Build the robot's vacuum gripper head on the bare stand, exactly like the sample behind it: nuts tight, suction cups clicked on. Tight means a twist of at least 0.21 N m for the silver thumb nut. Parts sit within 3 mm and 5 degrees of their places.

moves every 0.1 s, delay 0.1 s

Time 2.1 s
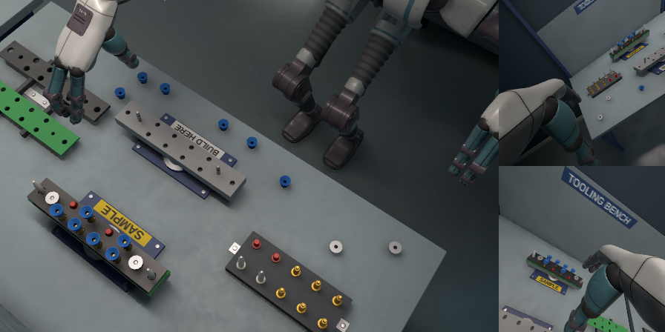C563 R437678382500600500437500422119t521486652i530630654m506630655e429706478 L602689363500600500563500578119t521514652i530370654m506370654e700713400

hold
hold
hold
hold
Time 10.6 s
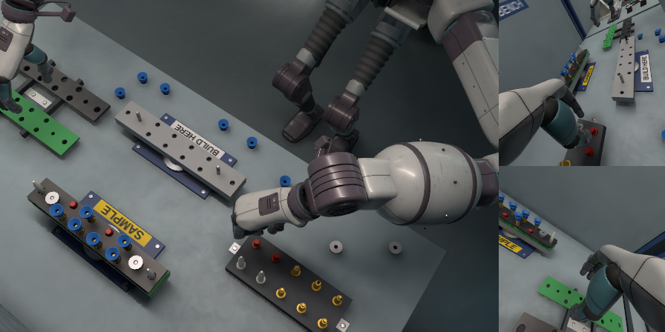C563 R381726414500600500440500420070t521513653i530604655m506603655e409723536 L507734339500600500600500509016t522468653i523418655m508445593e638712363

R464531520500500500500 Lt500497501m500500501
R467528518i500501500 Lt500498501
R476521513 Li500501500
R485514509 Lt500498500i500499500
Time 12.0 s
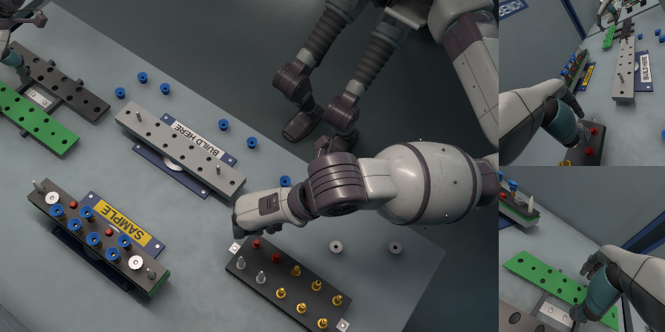C563 R362742424500600500441500419072t521512653i530604655m506604655e410729547 L507734339500600500600500509013t522465653i523419655m508445593e638712363

R503510491
R502516493500501500500
R501521496
R501522499 L500500500
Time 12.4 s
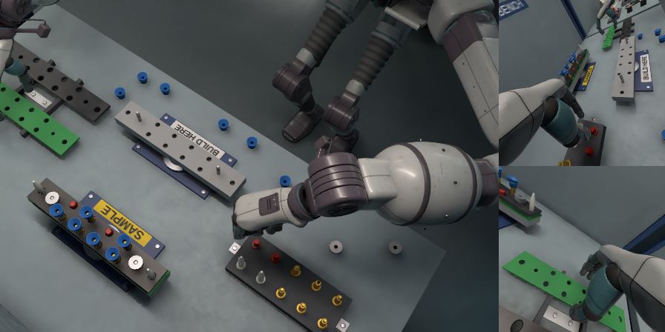C563 R363747421500600500441500420072t521512653i530604655m506604655e410731545 L507734339500600500600500509013t522465653i523419655m508445593e638712363

R500519500
R500513500t500501500i500498500m500498500
R500506500t500505500i500495500m500495500
Rt500508500i500491500m500491500
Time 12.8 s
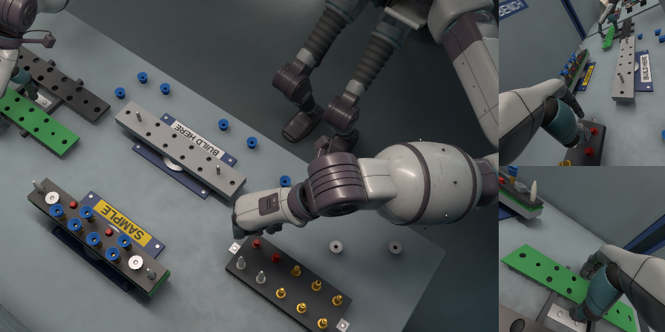C563 R363754421500600500441500420071t521512653i530604655m506603655e411734546 L507734339500600500600500509013t522465653i523419655m508445593e638712363

Rt500510500i500495500m500495500
Rt500504500i500495500m500495500
Rt500500499i500499500m500499500
Rt500505499i500495499m500497499
Rt501512499i500492499m500496499
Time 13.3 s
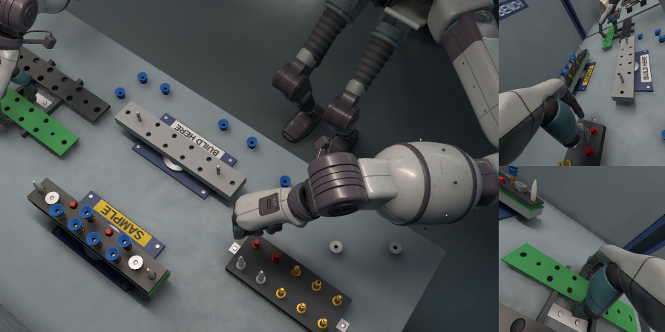C563 R363754421500600500441500420058t522518653i530597655m506597655e411734546 L507734339500600500600500509013t522465653i523419655m508445593e638712363

Rt501514499i500491499m500495499
R500498500t501516498i500490499m500494499
R502493499i500489499m500493499
R506486498
R517480494e498491497
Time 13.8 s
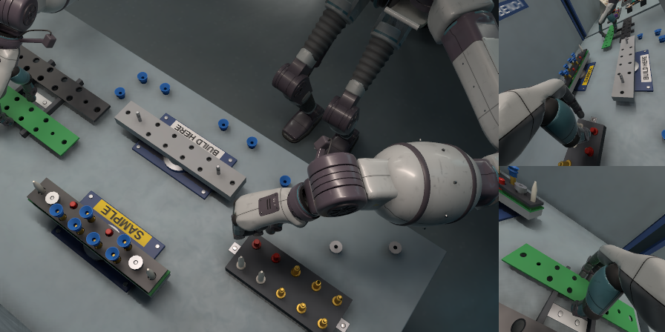C563 R364753421500600500441500420055t522520653i530595654m506595654e411734546 L507734339500600500600500509013t522465653i523419655m508445593e638712363

R529477490
R541479486
R548482483
R552484482
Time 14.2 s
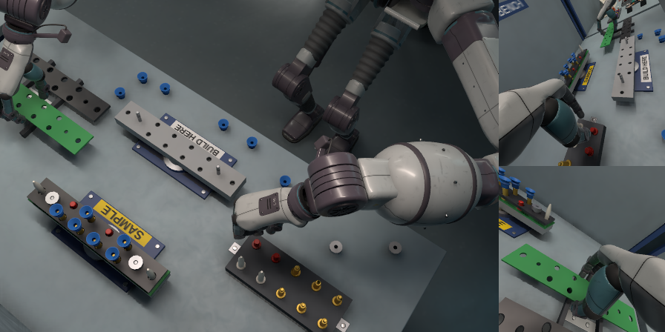C563 R377745416500600500440500420055t522520653i530595655m506595654e410732544 L507734339500600500600500509013t522465653i523419655m508445593e638712363

R553484482e500496482
R553484482
R553484481
R553484481
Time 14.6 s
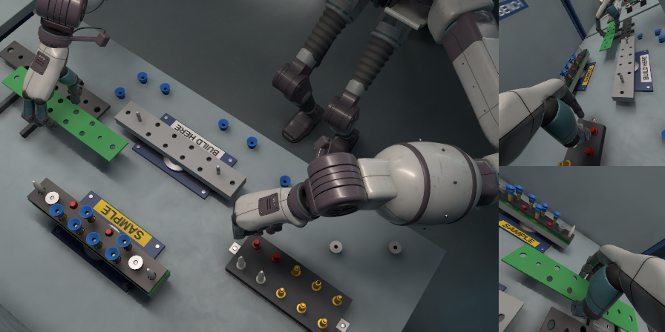C563 R399738409500600500440499420055t522520653i530595655m506595654e411731536 L507734339500600500600500509013t522465653i523419655m508445593e638712363

R553484482
R553484482e504494469
R553485482e505492468
R551488482e506494467
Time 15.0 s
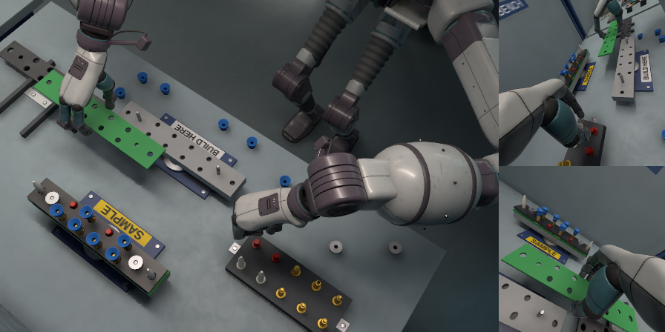C563 R421732401500600500440499420055t522520653i530595655m506595654e412730524 L507734339500600500600500509013t522465653i523419655m508445593e638712363

R547492484e507497468
R535496488
R522497492
R510498496
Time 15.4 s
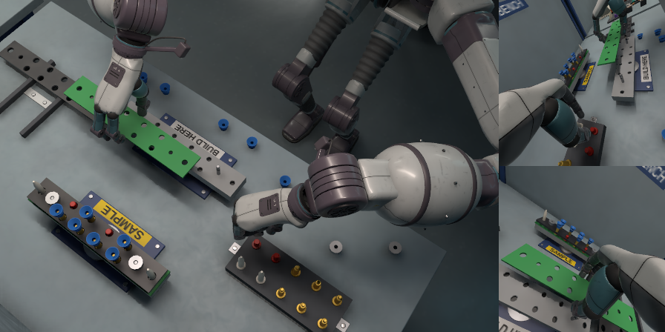C563 R438729395500600500440500420055t522519653i530595655m506595654e415728511 L507734339500600500600500509013t522465653i523419655m508445593e638712363

hold
hold
hold
Rt500515498i500491499
hold
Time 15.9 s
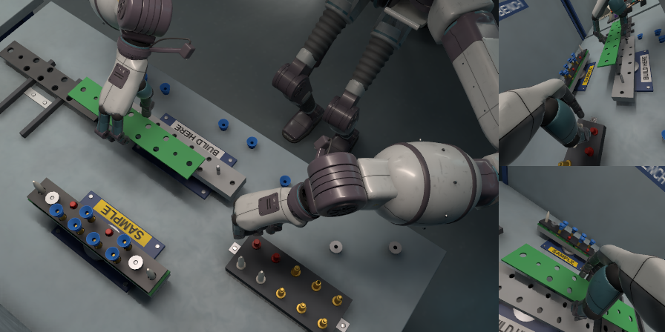C563 R440728394500600500441500420055t522520653i530595655m506595654e415728509 L507734339500600500600500509013t522465653i523419655m508445593e638712363

hold
R507500499 L499504499
R516501498500499500500 L499509498
R530503495 L499519497
R540503493 L499527498
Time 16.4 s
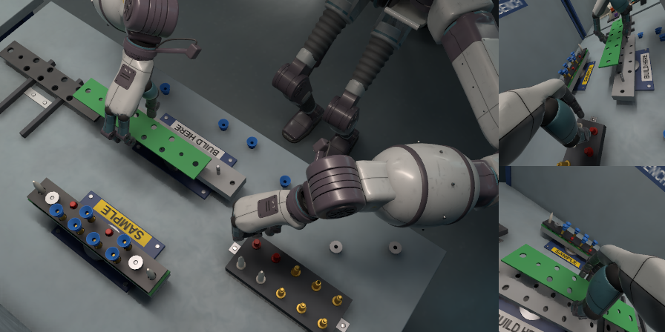C563 R444729394500600500441500419055t521520653i530595655m506595654e416728508 L507737338500600499600500509013t522465653i523419655m508445593e638712363

R541504493499500499500e509502479 L499530499
R535504494e508501482 L500526499t500498500i500502500
R523507497 L500519500t500495500i501505500
R512510498500499500500t500514499 L500513501i500505500
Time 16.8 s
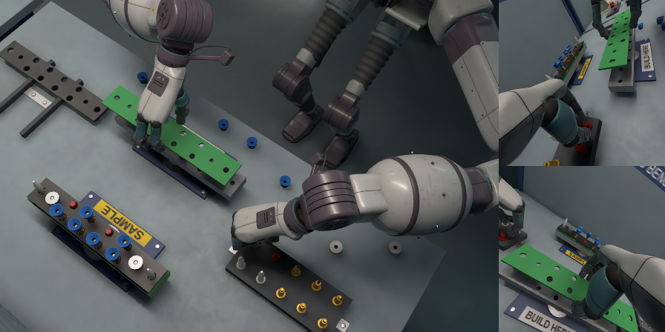C563 R460731391501600499441500419055t521520653i530595655m506595654e419730500 L506748338500600500600500509012t522464653i523420655m508445593e639717364

R504507499 Lt499495500i500505500
Rt500514498 Lt499495500i500505500
Rt501514498m500495499 Lt500495500i501505500
Rt501513498i499492499 Lt500495500i501505500
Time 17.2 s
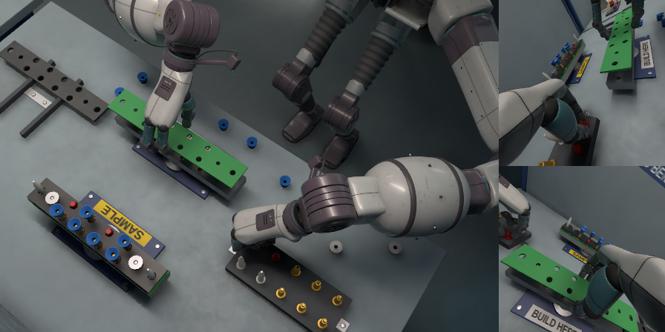C563 R462733391501600499442500419055t521519653i530594655m506595654e420731499 L506750338500600500600500509002t521458653i524426655m508445593e640718364

Rt501512498i499493499 Lt500499500i500501500
R500500500 Lt501494498i501506498m500500498
Lt501488496i502512496m500501496
Rt501514499i500492499 Lt502484494i503515494
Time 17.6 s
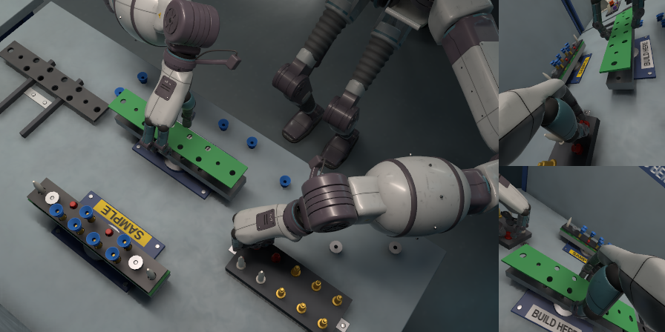C563 R462733391501600499442500419055t521519653i529594655m506595654e420731499 L506750338500600500600500509000t521457653i524428655m508445592e640718364

R501500500i500491499 Lm500500496
R501502500500501500500t501515499 Lt502485495i502516494m501500496
R501505500 Lt502488497i501513496m501500496
R501507500500501501500t500514498i500492499 Lt502493498i500508498m500500496
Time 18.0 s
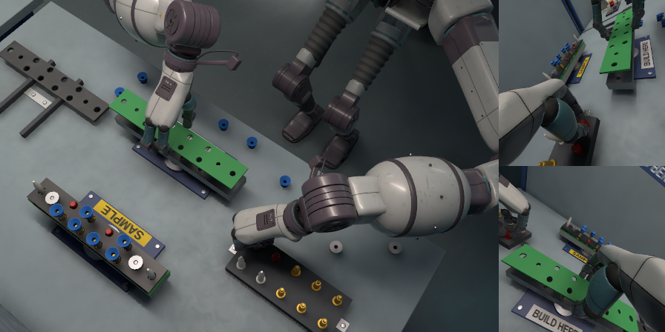C563 R462734391501600499441500419055t521519653i529594655m506595654e420732499 L506750338500600500600500509000t520455653i525429655m509446587e640718364

R500507500t500513498 Lt502494499i501507499m500500496
R500504500t500512498 Li501507498m500500496
Ri500493499 Lm500500496
hold
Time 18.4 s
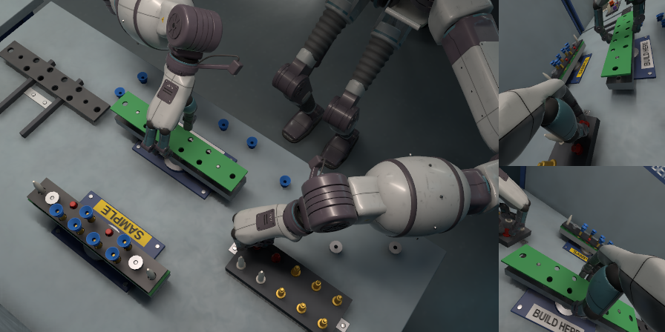C563 R462736391500600499441499420055t521519653i529594655m506595655e421733499 L506750338500600500600500509000t521457653i524429655m509446582e640718364

Ri500492499 Lt502492498i501506498m500499497
hold
Rt501513499
hold
hold
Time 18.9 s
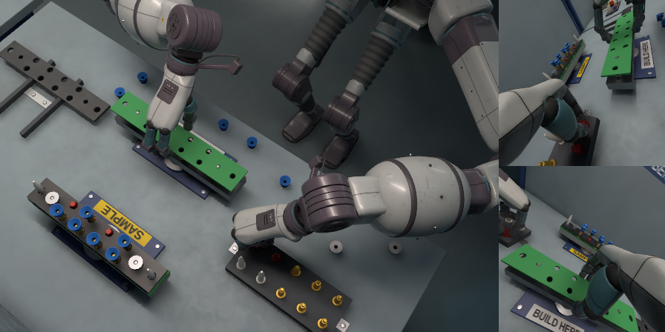C563 R462736391500600499441499420055t521519653i529594655m506595654e421733499 L506750338500600500600500509000t521456653i524429655m509445579e640718364

R500504500
R500509500
R500514500
R500515500
R500513500
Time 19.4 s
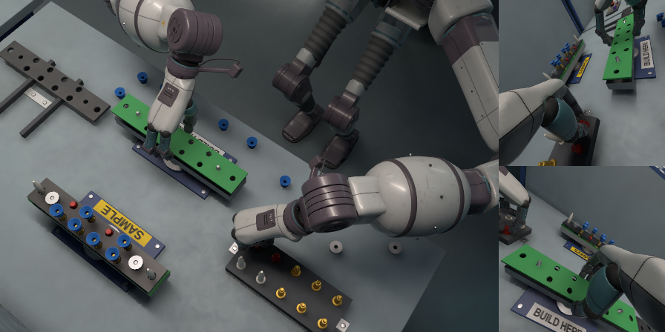C563 R462739391500600499441499419055t521519653i529594655m506595654e421735500 L506750338500600500600500509000t521456653i524429655m509445579e640718364

R500515500
L499502499501500500500
R500502500t500509499i500494499m500496499
R501499500500501500500t500503500i500498500m500499500 Lt503492498i501507498
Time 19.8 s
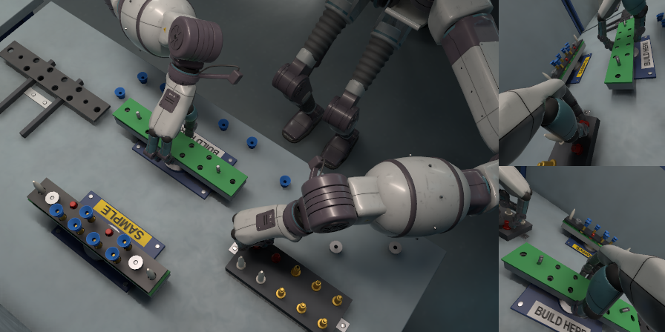C563 R462744391500600499441499419055t521519653i529594655m506595654e421737501 L506750338500600500600500509000t521456653i524429655m509445579e640718364

R500500500t500499500i500501500m500501500
R500500500
Ri500501500m500501500 L500500500
Rt500499500i500501500m500501500
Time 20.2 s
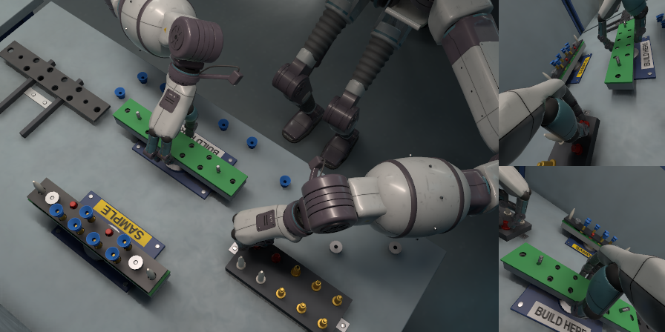C563 R462744391500600499440499420058t521518654i530596655m506596655e421737501 L506750338500600500600500509000t522456653i524429655m509445579e640718364

Rt500497500i500503500m500503500
Rt500493500i500508500m500507500
Ri500508500m500507500
Rt501496500i500505500
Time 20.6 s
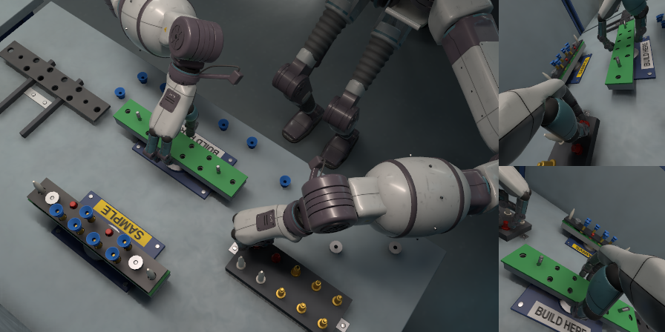C563 R462744391500600499440499420064t521515654i530599655m506600655e421737501 L506750338500600500600500509000t522456653i524429655m509445579e640718364

R500499500 L500499500
R500494500 L500494500
R498487501t500501500i500499500m500499500e498490499 L499487501
R493484505500499500500 L494476507
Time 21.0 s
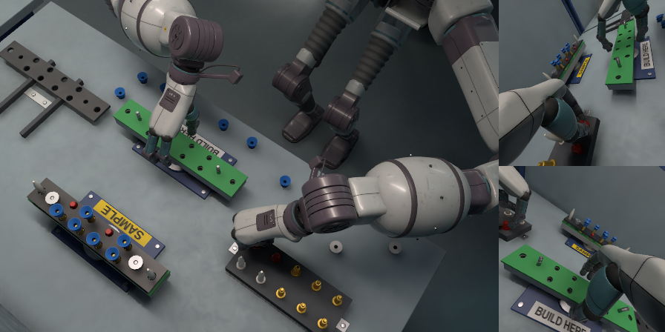C563 R462743391500600499440499420073t522511654i530604655m506604655e421737500 L506750338500600500600500509000t522456653i524428655m509445579e640718364

R485484510 L488468515
R472491518 L480469525e483486495
R461496525 L474474532e479486495
R454500529 L470478538e475489495
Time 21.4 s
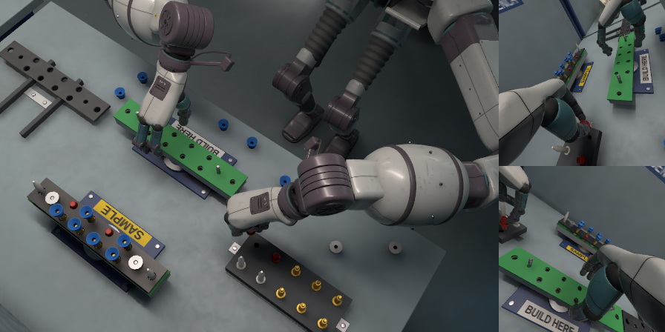C563 R456737395500600499441499419071t522512654i530604655m506604655e418733505 L502738343500600500600500509000t522456653i524428655m509445579e635714363

R453500530 L468478539e471490495
R453501530 L469478539t501492498e470489496
R454500530 L469479538t501490497i502509497e468489497
R453501530 L468483539i502510497e466490498
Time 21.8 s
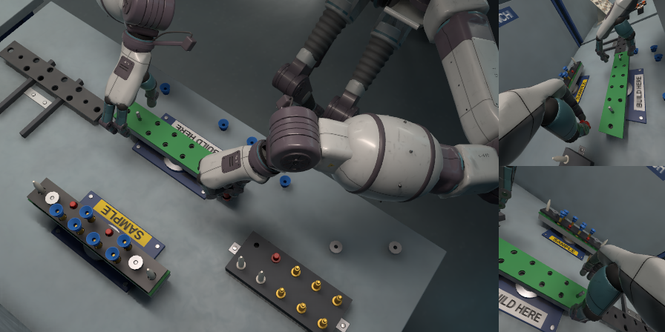C563 R437737407500600499441499419071t522512654i530604655m506604655e413733525 L489729359500600500600500509000t522456653i524428655m509445579e623709361

R454503530501500500500 L467491541e466493498
R453504529 L466497542499500501500e466495499
R453506529 L466504541t501492498i500508498m500499500e464497501
R453505529 L466506541t502491497i501509497e462497503
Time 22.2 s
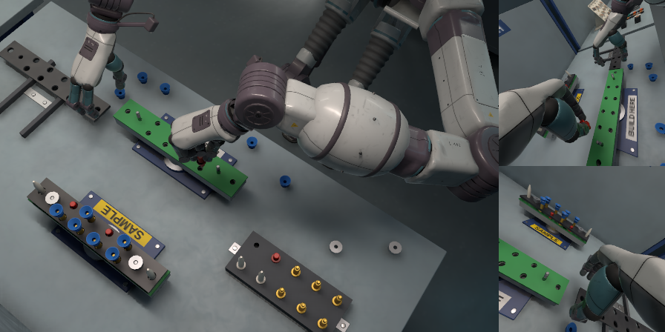C563 R418738419500600500441500419071t522512654i530604655m506604655e410732543 L476725376500600500600500509000t522456653i525429655m509445579e608705360

R454505530 L467507542t502493498i501508497e461499504
R454507530 L468509541t501493498i501507497e461500505
R454506529 L469508538i501507498e463500506
R456505528 L473507532t501492498i501508498e468500506
